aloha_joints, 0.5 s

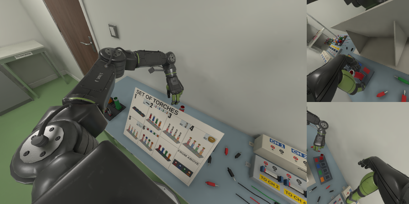R joints 112 32 -59 84 -91 101 -156, 489 -131 531, -1 -1 -100, 86 50 -1, 96, tips 15 -12 123, 21 106 124, 4 106 125, -13 107 122, -28 104 102. L joints 93 40 -110 61 138 -84 -109, 514 248 152, 2 -2 -100, 51 86 0, 42, tips 15 -18 124, 24 -75 125, 6 -75 125, -10 -41 63, -22 -40 57. Torso joints 475. Base. Head 38 47. Camera 88 49 623, 54 42 -73, 61 -79 0
[1.622, 0.694, -1.920, 1.056, 2.409, -1.464, -1.905, 0.44, 0.015, -0.018, 0.124, 0.024, -0.075, 0.125, 0.006, -0.075, 0.125, -0.010, -0.041, 0.063, -0.022, -0.040, 0.057, 1.948, 0.566, -1.024, 1.462, -1.591, 1.761, -2.716, 1.00, 0.015, -0.012, 0.123, 0.021, 0.106, 0.124, 0.004, 0.106, 0.125, -0.013, 0.107, 0.122, -0.028, 0.104, 0.102, 0.475, 0.000, 0.000, 0.000, 0.662, 0.819]

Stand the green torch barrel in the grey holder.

[1.659, 0.933, -1.979, 0.988, 2.408, -1.572, -2.018, 0.44, 0.016, -0.018, 0.125, 0.024, -0.075, 0.125, 0.006, -0.075, 0.125, -0.010, -0.041, 0.065, -0.021, -0.039, 0.059, 1.953, 0.560, -1.024, 1.450, -1.591, 1.764, -2.722, 1.00, 0.015, -0.012, 0.123, 0.021, 0.106, 0.124, 0.004, 0.106, 0.125, -0.013, 0.107, 0.122, -0.028, 0.104, 0.102, 0.473, 0.000, 0.000, 0.000, 0.662, 0.819]
